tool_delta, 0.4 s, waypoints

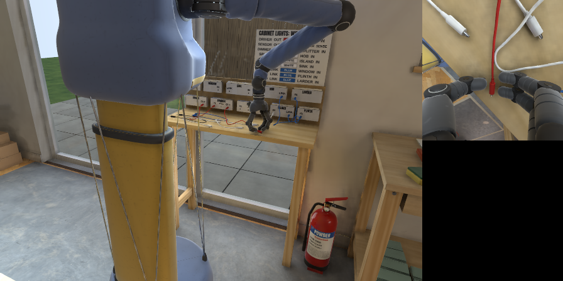R 271 520 1464, 5 99 -10, 87 1 50, 20, tips 0 -22 159, 15 20 160, -15 21 159. Camera 1377, 1 37 93, 100 -1 0

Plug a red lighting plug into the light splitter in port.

R496500505500500500500t500500500i500500500m500501500
